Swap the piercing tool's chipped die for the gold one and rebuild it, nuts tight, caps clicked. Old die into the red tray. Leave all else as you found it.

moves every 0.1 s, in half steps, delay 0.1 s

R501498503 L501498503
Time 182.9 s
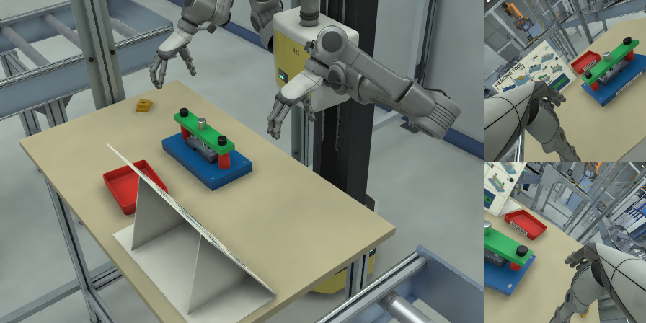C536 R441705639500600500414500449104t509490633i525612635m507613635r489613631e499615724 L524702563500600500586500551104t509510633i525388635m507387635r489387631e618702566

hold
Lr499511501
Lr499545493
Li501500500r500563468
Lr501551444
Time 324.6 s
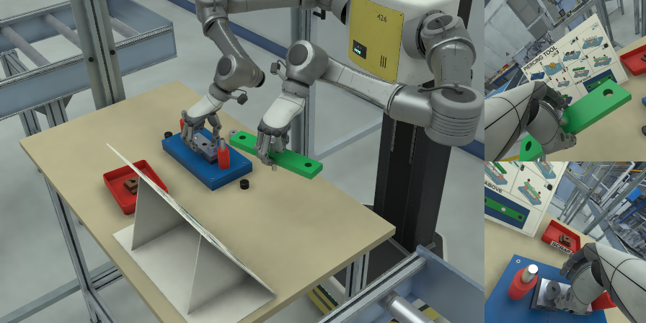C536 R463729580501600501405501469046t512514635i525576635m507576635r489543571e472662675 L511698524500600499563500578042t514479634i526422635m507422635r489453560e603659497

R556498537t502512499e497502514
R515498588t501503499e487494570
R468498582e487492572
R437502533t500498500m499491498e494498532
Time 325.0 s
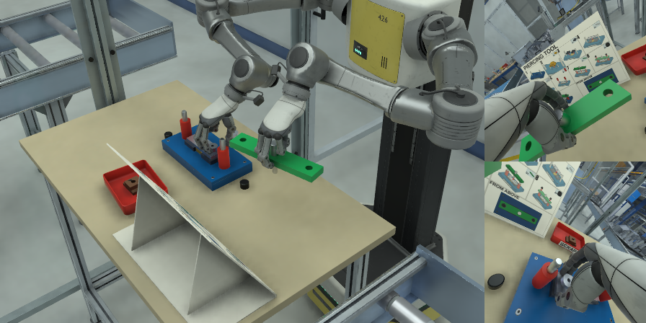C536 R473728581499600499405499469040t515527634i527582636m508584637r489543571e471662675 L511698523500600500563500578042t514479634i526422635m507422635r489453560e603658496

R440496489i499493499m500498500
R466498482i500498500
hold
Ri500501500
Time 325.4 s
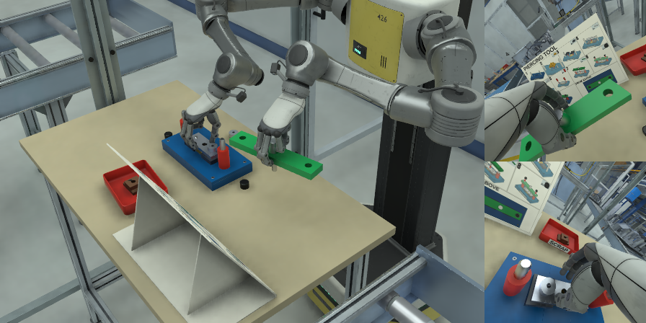C536 R462729584500600500405500469035t514525634i525576635m507576635r489543571e471661680 L511698524500600500563500578042t514479634i526422635m507422635r489453560e603659496

hold
hold
R516498459
R534500423
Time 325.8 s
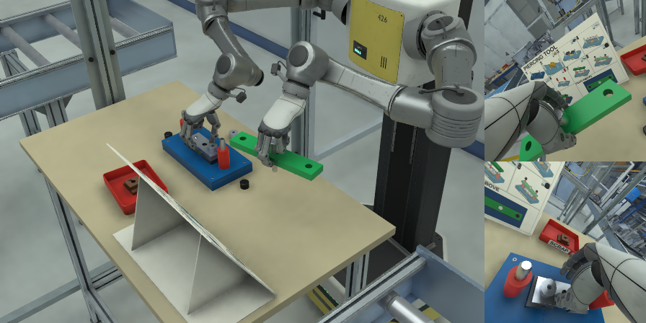C536 R462729584500600500405500469035t514525634i525577635m507576635r489543571e471661680 L511698524500600500563500578042t514479634i526422635m507422635r489453560e603659496

R560498446e513508434
R568498501t502514499e503500482
R537498564t501506500e491498546
R491500593t500501500e485498578
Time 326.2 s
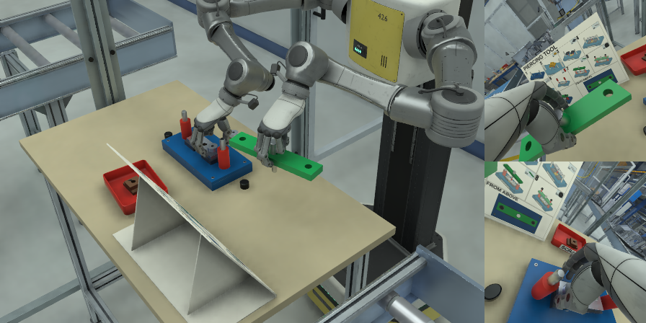C536 R473729577500600500405500469037t514525634i525577635m508580636r489543571e472662673 L511699523500600500563500578042t514479634i526422635m507422635r489453560e603659496

R448500561e491492557
R435502502i498492499m499496499
R466498439i500497500m500499500
R513498413
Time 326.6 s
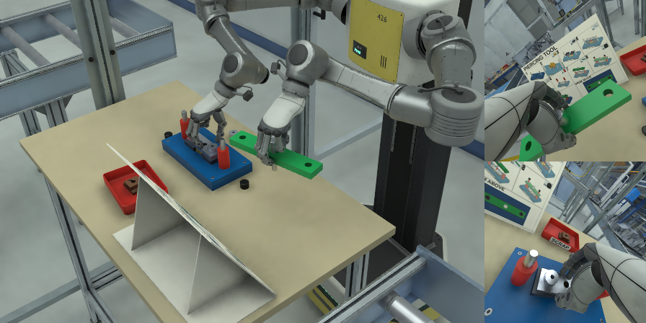C536 R465729586500600500405500469035t514525634i525577635m507576635r489543571e471661680 L511697525500600499563501578042t514479634i526422635m507422635r489453560e603658496

R557496447m500501500
R568496503t502514499e503504486
R537498564e491496544
R491498593t500501500i500501500e485492576
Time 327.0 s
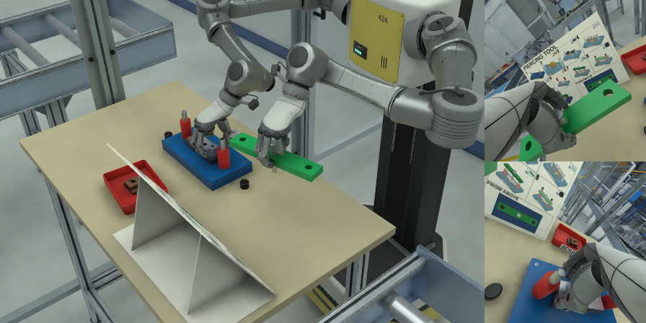C536 R472729576500600500405500469036t514524634i526576636m507577635r489543571e472663670 L511699523500600500563500578042t514479634i526422635m507422635r489453560e603659496

R451500560m499492498e491498557
R435500500i497491499e499500504
R464498439i499497499m500499500e509506445
R513498413i500499500e515508413
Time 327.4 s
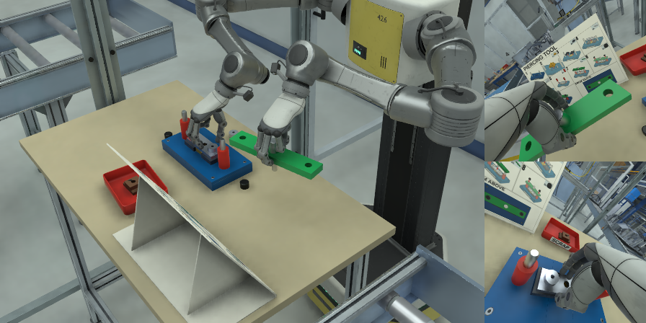C536 R465729586500600500405500469035t514525634i526577636m507576635r489543571e471661680 L511698525500600499563501578042t514479634i526422635m507422635r489453560e603659496

R558496445e513508440
R571494500t502515499e503504482
R538498562e491502544
R491500593t500501500e488496581
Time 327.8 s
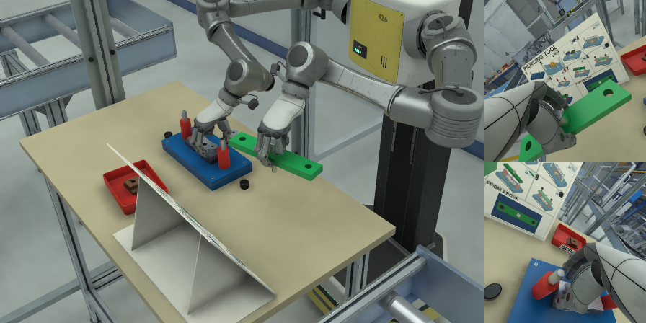C536 R472729576500600500405500469036t514524634i526576636m507577635r489543571e472662670 L511698523500600500563500578042t514479634i526422635m507422635r489453560e603658496

R448500561
R430502509i496492499m499493498
R464500443t500499500i499497499m500499500
R513496413
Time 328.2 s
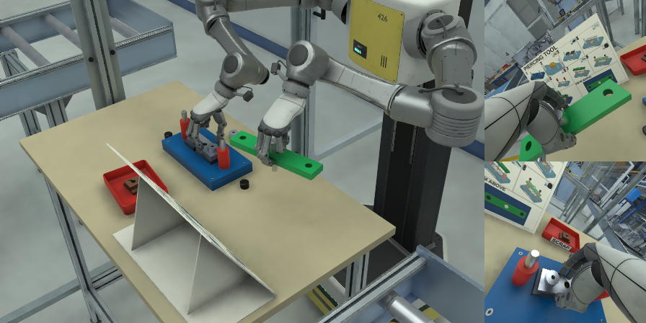C536 R465729586500600500405500469035t514525634i526577636m507576635r489543571e471662680 L511698525500600499563501578042t514479634i526422635m507422635r489453560e603658496

R558496445e512506436
R574494492t503515499i500501500e505502476
R542498536t501507499e496500516
R503498548t500501500e492498531
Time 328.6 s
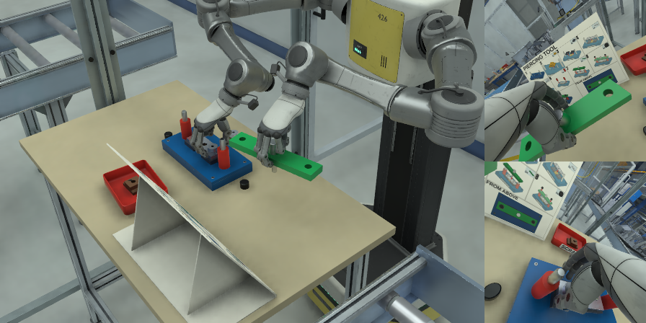C536 R472729576500600500405500469036t514524634i526576635m507577635r489543571e473662670 L511698523500600500563500578042t514479634i526422635m507422635r489453560e603658496

R479500531
R476498506m499492498
R484496496i499498500m499493498
Rm500499500
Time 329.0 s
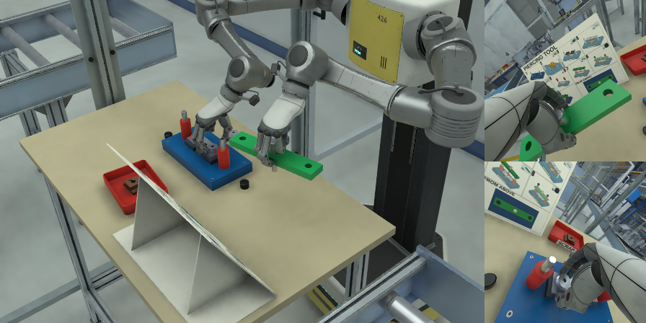C536 R470729581500600500405500469036t514525634i526577635m507577635r489543571e472662674 L511698524500600499563500578042t514479634i526422635m507422635r489453560e603659496

hold
Rm500502501
R500498504500494500500t500502500i500499500m500498500
R501498503500458500500t501505500i500495500m500495500
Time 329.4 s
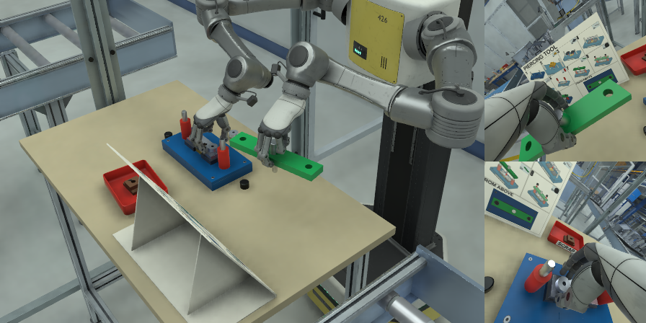C536 R469729580500600500405500469035t514525634i525576635m507576635r489543571e472662674 L511698524500600500563500578042t514479634i526422635m507422635r489453560e603659496

R501498503498426499500t501505500m500495500e491490561
R498496506498440499500t501505500i500495500m500495500
R498496506498474499500t500501500i500495500m500495500
Rt500499500i500495500m500495500 Lt510455483i497522493m498522491
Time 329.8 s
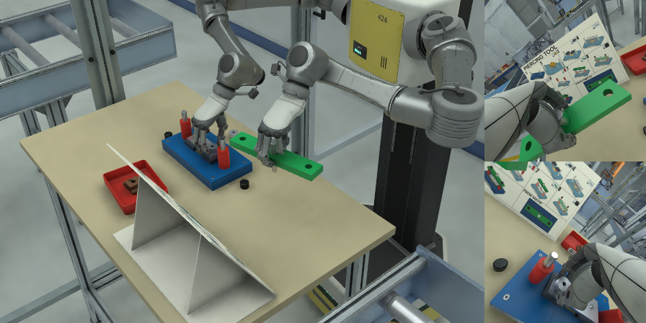C536 R469729580500600501423500437025t515529634i526571635m507570636r489543571e471660683 L511698524500600500563500578042t514479634i526422635m507422635r489453560e603659496

Rt500501500i500499500m500499500
Rt501514497i499496499m500495498r500500499
Rt503527492i499491497m499491495r500500497
Rt504534488i498486495m499486494
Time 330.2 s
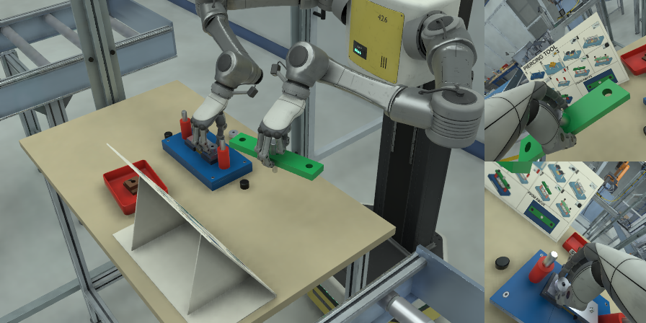C536 R469729580500600500423501436023t515528635i525568635m507568636r489543571e471660683 L511698524500600500563500578042t514479634i525422635m506422635r489453560e603659496

R501498503499506502500t503532488m499486494r500500497
R501498503500544500500t503532488i497485495m500485494r500500497
R499498502500578500500t503532488m500485493r500500497
R501498503500562500500t503531488m499484493r500500497e507508443
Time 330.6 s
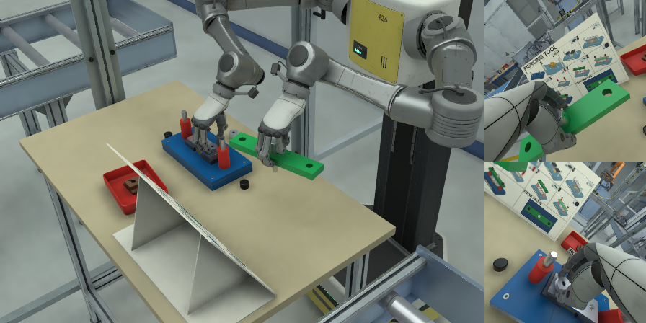C536 R469729580501600500416500446020t515531634i526567635m507568636r489543567e471661681 L511698524500600500563500578042t514479634i525422635m506422635r489453560e603659496

R500498504501526503500t503531488i498488495r500501497
Rt503531488r500501497
R500496506t503531488i498489496r500501497
R500496504500502500500t502524492i498491497m500487495r500500499
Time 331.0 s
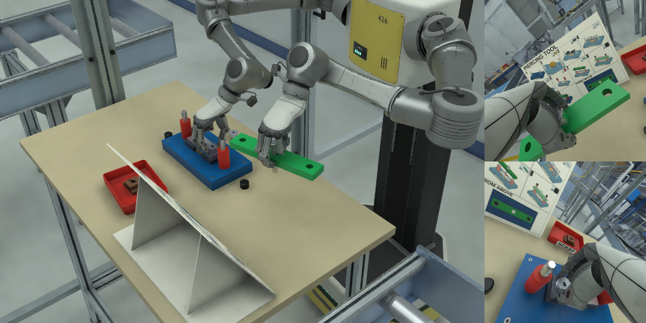C536 R469729580500600500405500470019t515532634i526566635m506568636r489544562e472662674 L511698524500600500563500578042t514479634i525422635m506422635r489453560e603659496

Rt500508498i499496499m500496498r500500501
Rt500499500i499500500m500501500
Rt500499500i499500500
R500496504i499501500m500501500
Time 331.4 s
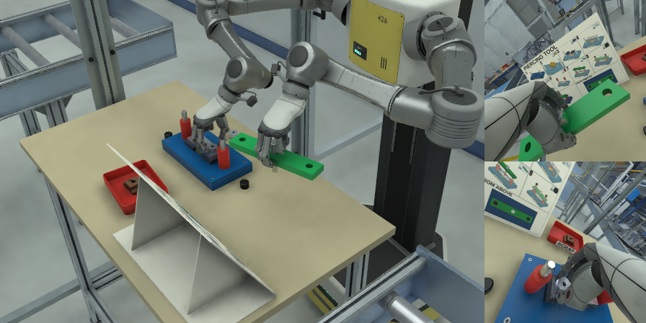C536 R469729580500600500405500470023t515529634i526567635m506570636r489544563e472662674 L511698524500600500563500578042t514479634i525422635m506422635r489453560e603659496

R500496504t500500499
Rt500498500i500502500m500503500
Rt499494500i500507500m500506500r500499503 Lt508456484
R501494503t499491500i500512500m501509500r500499505
R501482503t499495500r500499506
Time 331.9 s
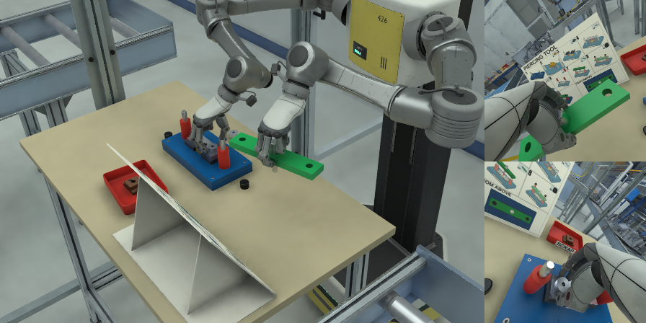C536 R469729580500600500404500471033t514525634i526573635m506575636r489544565e472662674 L511698524500600500563500578042t514479634i525422635m506422635r489453560e603659496

R503470508i500504500r500500505
R512470530500492500500
R520480557500486500500
R528496577500480500500r500500501
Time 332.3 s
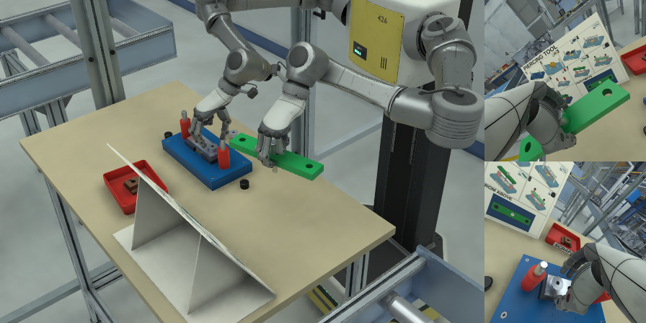C536 R470724583500600500406500467042t514521634i526580635m507580636r489543571e471659676 L511698523500600500563500578042t514479634i525422635m506422635r489453560e603659496

R530508587500478500500
R533516592501478498500e498502594
R533518590501478498500e501500595
R531522590501478498500e508504594
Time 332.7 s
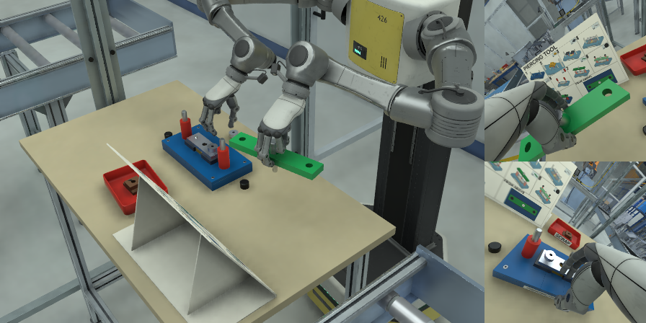C536 R476726601500600500412499453042t514521634i526579635m507580636r489543571e470659694 L511698524500600500563500578042t514479634i525422635m506422635r489453560e603659496

R531528585501478498500
R525538568501482498500 Lt507456484
R518548548500488500500 Lt507456484
R509534525500494500500 Lt507456484
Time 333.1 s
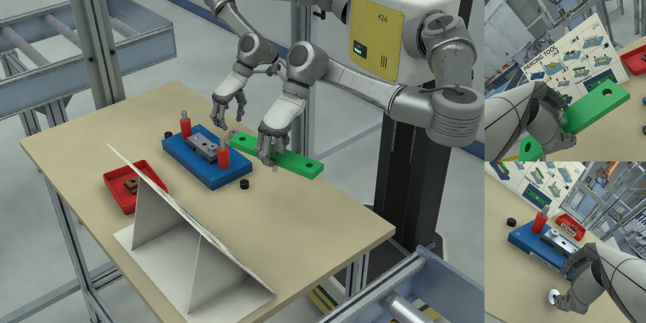C536 R482733616500600500419500441042t514521634i526579635m507580636r489543571e473661712 L511698524500600500563500578042t514479634i525422635m506422635r489453560e603659496

Lt507456484
R504500501 Lt507456484
Lt507456484
R502500501t500502500i499498500m500497499 Lt507456484
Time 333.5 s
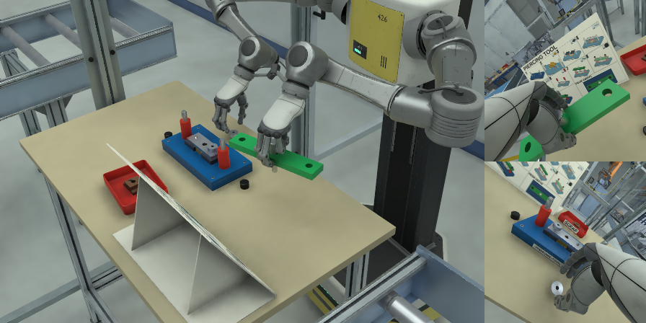C536 R483736618500600500420500440042t514521634i526579635m507580636r489543571e474665716 L511698524500600500563500578042t514479634i525422635m506422635r489453560e603659496

R499514502t501505500i499495500m500494499 Lt507456484
R499530502t501505500i500495500 Lt507456484
R501532503t501505500i500495500m500495500 Lt507456484
R501524503500500500500t501504500i500495500m500496500 Lt507456484
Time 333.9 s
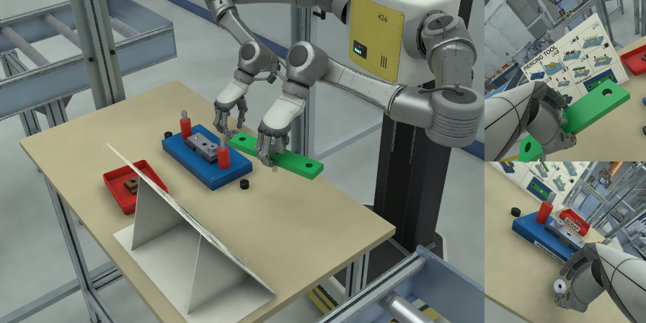C536 R482740618500600500420500440032t515526634i526574635m507575635r489543571e474667716 L511698524500600500563500578042t514479634i525422635m506422635r489453560e603659496

R503514503t501504500i500495500m500496500e499504497 Lt506456484
R504506501t501504500i500495500m500496500 Lt506456484
R502500501t500499500i501500500m500496500 Lt506456484
Rt500501500i500499500m500501500 Lt506456484
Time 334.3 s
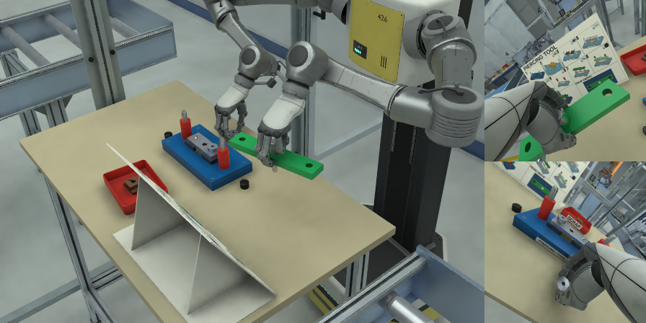C536 R482743618500600500420500440025t515528634i526570636m507569635r489543571e474669715 L511698524500600500563500578042t514479634i525422635m506422635r489453560e603659496

Rt501507498i499497499m500499499r500500499 Lt506456484
Rt501512497i499494498m500497498r500500497 Lt506456484
Rt500507498i499497499m500497499 Lt506456484
Rt500507499i499496499m500497499r500500497 Lt506456484
R504490501t500508498i499495499m500496499r500500497 Lt506456484
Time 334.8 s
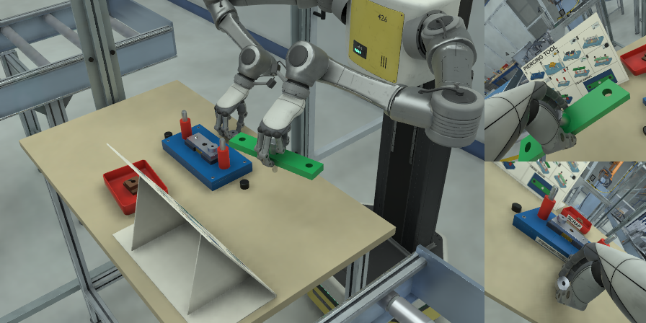C536 R482743618500600500420500440023t515531634i526569635m507570635r489543569e474669715 L511698524500600500563500578042t514479634i525422635m506422635r489453560e603659496

R500480500500498500500t500509498r500500497 Lt506456484
R487466490500488500500t500510498i499494499m500495499r500500497 Lt506456484
R472456478500476500500t500510498r500501497 Lt506456484
R462454472500466500500t500511497i499494498r500501497 Lt506456484
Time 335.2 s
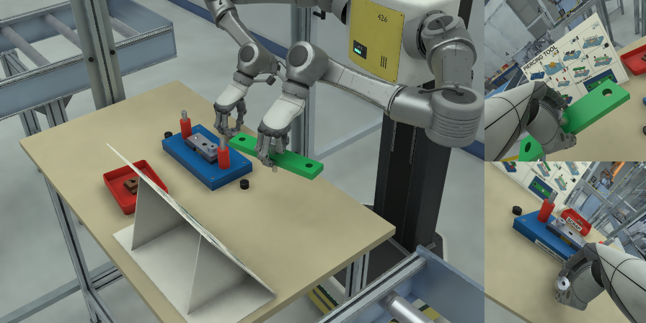C536 R481740617500600500422500437022t515531634i525569635m507569635r489543565e474666715 L511698524500600500563500578042t514479634i525422635m506422635r489453560e603659496

R459460469500462500500t501513497i499493498m499494498r500501497 Lt505456484
R457466468498462499500t501514497r500501498 Lt505456484
R457468468498462499500t501514496e500458489 Lt505456484
R457466468497462501500t500513497r500502499e500452478 Lt505456484
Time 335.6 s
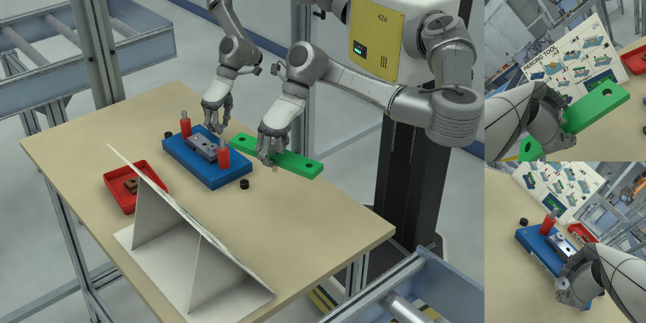C536 R473732610501600501441501420022t515531634i526569635m506569635r489545561e474657716 L511698524500600500563500578042t514479634i525422635m506422635r489453560e603659496

R457466466497462501500t500513496e498454471 Lt505456484
R457468466500462500500t500513496 Lt505456484
R457472468500462500500t500513496 Lt505456484
R459480469497464501500t500513497 Lt505456484
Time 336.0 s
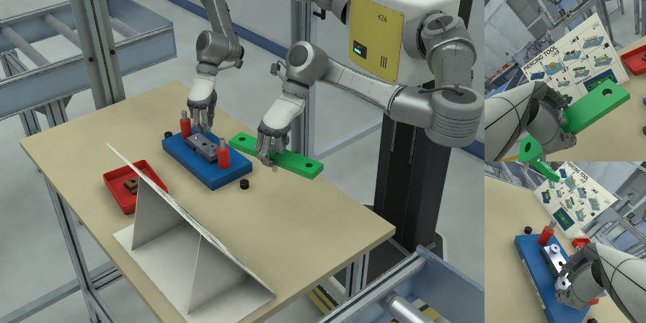C536 R463726603501600501465501406021t515531634i526569636m506569635r489547560e474646711 L511698524500600499563500578042t514479634i525422635m506422635r489453560e603658496

R465492473497470501500t500513497 Lt505456484
R480504486499482502500t500513497 Lt505456484
R493510495t500513496 Lt505456484
Rt500513496 Lt505456484
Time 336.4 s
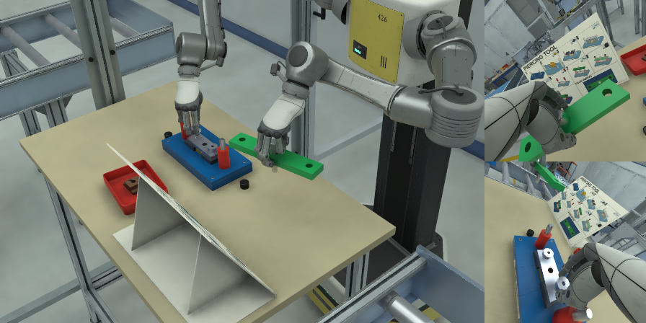C536 R456724597500600500486500401022t515531634i526569636m506569635r489547560e473640704 L511698524500600500563500578042t514479634i525422635m506422635r489453560e603658496

Rt499513496 Lt504456484
R503498503t499513497 Lt504456484
Rt499513497 Lt504456484
Rt499513497 Lt504456484
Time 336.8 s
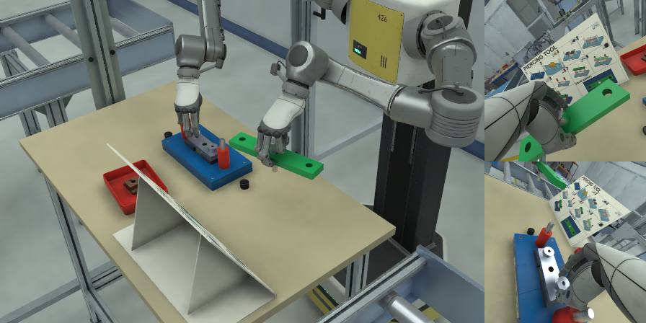C536 R456726598500600500486500401022t515531634i526569636m506569635r489547560e473641703 L511698524500600500563500578042t514479634i525422635m506422635r489453560e603658496

Rt499513496 Lt504456484
Rt499513496 Lt504456484
R504498501t499513496 Lt504456484
Rt499513497 Lt504456484
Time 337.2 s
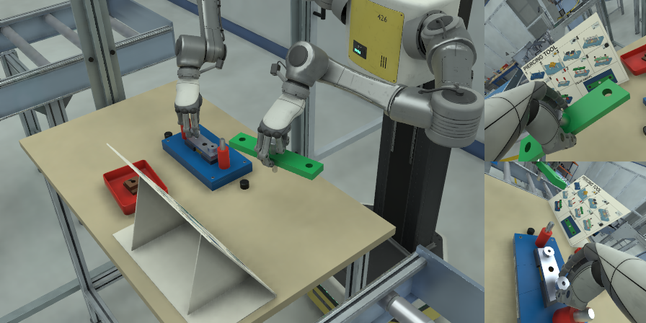C536 R456726597500600500486500401022t515531634i526569636m506569635r489547560e473641703 L511698524500600500563500578042t514479634i525422635m506422635r489453560e603658496

Rt499513497 Lt504456484
Rt498513497 Lt504456484
Rt498513496m500494497 Lt504456484m500521492
R503498503t498513496 Lt504456484
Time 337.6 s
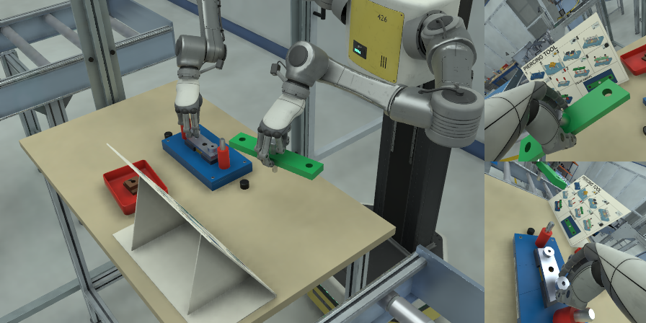C536 R456726597500600500486500401022t515531634i526569636m506569635r489547560e473641703 L511698524500600500563500578042t514479634i525422635m506422635r489453560e603658496

R505500504t498513497 Lt503456484
R505504504t498513497 Lt503456484
R503508503t498513496 Lt503456484
R503508503500512500500t498513496 Lt503456484
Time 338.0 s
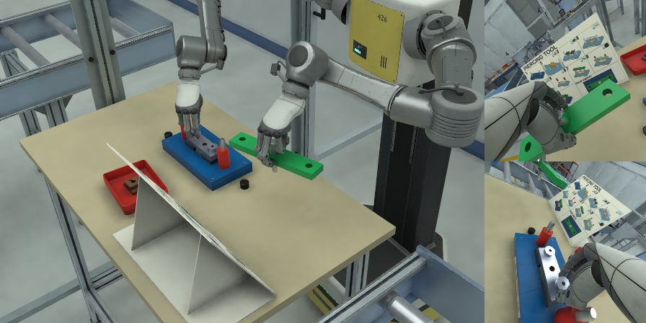C536 R456727598500600500486500401022t515531634i525569636m506569634r489547560e473642704 L511698524500600500563500578042t514479634i525422635m506422635r489453560e603658496

R504504501500534500500t498513496 Lt503456484
R504500501500550500500t498513496 Lt503456484
R503500503499558502500t498513496 Lt503456484
R504500501497546501500t497513497e496530494 Lt503456484
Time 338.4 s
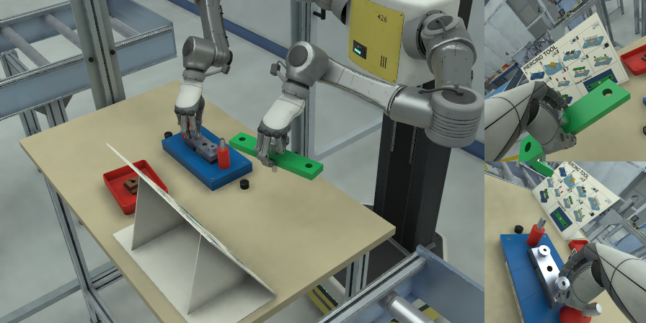C536 R456728598500600501461501408021t515531634i526569636m506569634r489547560e472647705 L511698524500600500563500578042t514479634i525422635m506422635r489453560e603658496

R504498501497524501500t497512497 Lt503456484
R504498501500508500500t497513497 Lt503456484
Rt497513496m500494498 Lt503456484
Rt497513496 Lt503456484
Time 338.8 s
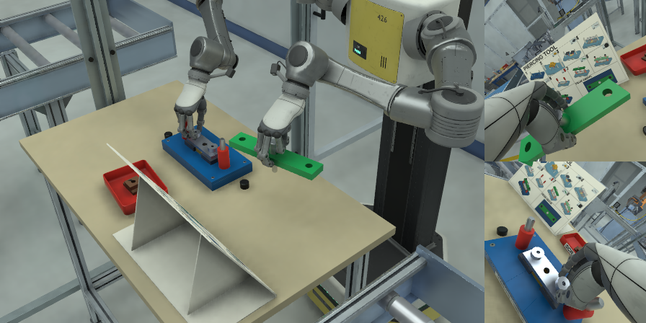C536 R456728598500600500447500415022t515531634i526569635m506569634r489547560e472650705 L511698524500600500563500578042t514479634i525422635m506422635r489453560e603659496

Rt498507498i500496499m500497499 Lt503456484
Rt500500501i500499500m500499500 Lt503456484
Rt500499500i500501500m500501500 Lt503456484
Lt503456484
R503498503t500499500i500501500m500501500 Lt503456484
Rt500499500i500501500m500501500 Lt502456484
R508498486t499496500i500506500m500505500 Lt502456484
R515498456i499507500m500507500r500498505 Lt502456484
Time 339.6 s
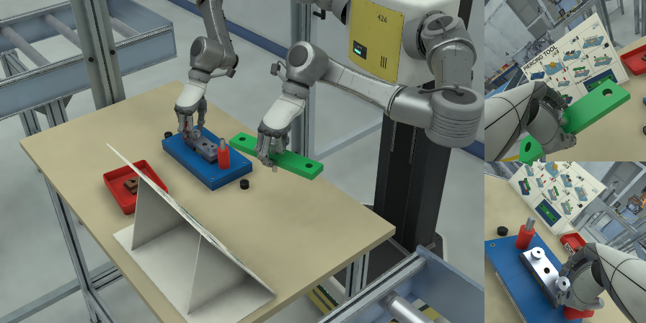C536 R456728598500600500447500415027t515528634i526571636m506572635r489547560e472650705 L511698524500600500563500578042t514479634i525422635m506422635r489453560e603659496

R531498465i500505500m500505500r500497507 Lt502456484
R549498513m500501500r500497507 Lt502456484
R530498555r500499506 Lt502456484
R477496564 Lt502456484
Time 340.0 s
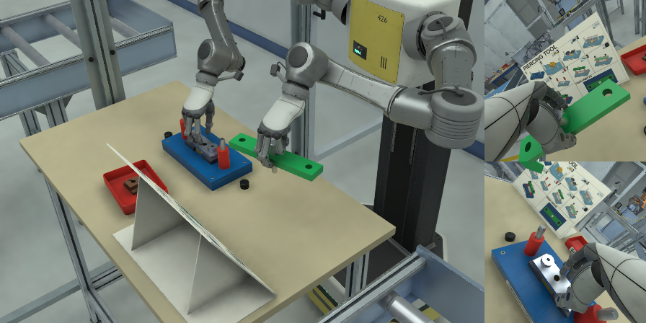C536 R463728595500600500447500415036t514525634i526577636m506577635r489543568e471652702 L511698523500600500563500578042t514479634i525422635m506422635r489453560e603659496

R436498533e504484517 Lt502456484i498522494
R416502491m499491499r500500501 Lt502456484
R455500456i499497499m500493499 Lt502456484
R527498442500500500500m500499500 Lt502456484
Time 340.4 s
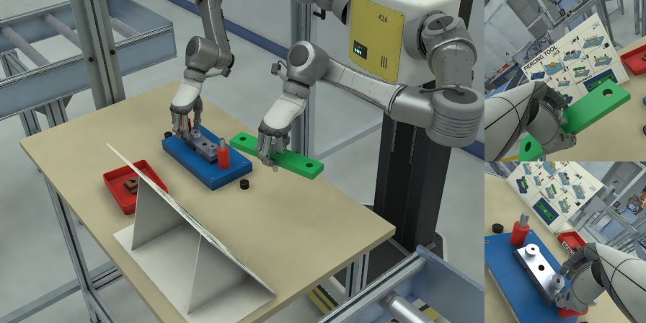C536 R451728598500600500447500415036t514525634i526577636m507576635r489544571e472650706 L511698524500600499563500578042t514479634i526422635m506422635r489453560e603659496

R574496469 Lt502456484
R587496515t502512499m500501500e500508515 Lt502456484
R542496551t502510499 Lt502456484
R479498558t500502500 Lt502456484
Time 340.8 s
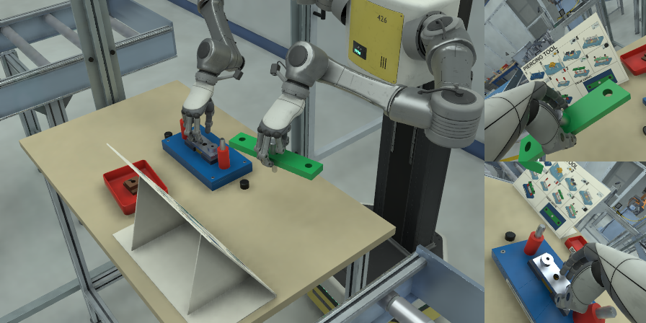C536 R463728595500600500447500415035t514525634i526576635m507576635r489543571e471651702 L511698524500600500563500578042t514479634i526422635m506422635r489453560e603659496

R434500530t500499500 Lt502456484
R413502492 Lt502456484
R454500458m499493498e492498443 Lt502456484
R527498442m500499500e492504439 Lt502456484
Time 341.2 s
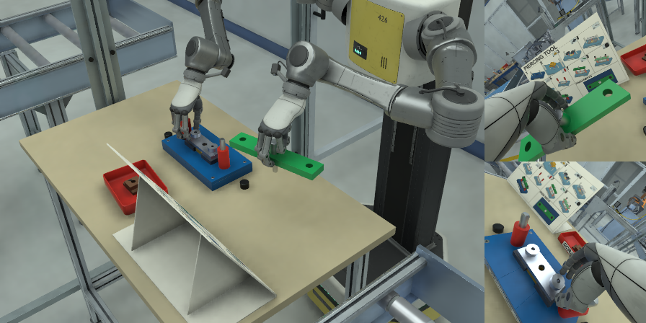C536 R451728598500600500447500415036t514525634i526577635m507577635r489543571e472650706 L511698524500600500563500578042t514479634i526422635m506422635r489453560e603659496

R575496467 Lt502456484
R587496513t502511499 Lt502456484
R542496551t502510499 Lt502456484
R478498560t500502500 Lt502456484
